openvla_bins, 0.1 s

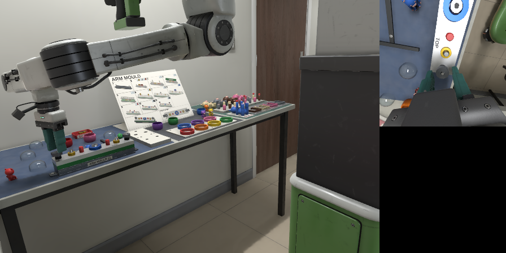R -438 68 885, 7 96 28, 87 8 -49, 40. Base. Camera 1171, -7 -96 -27

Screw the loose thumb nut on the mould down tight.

135 116 122 128 128 128 217 128 128 128
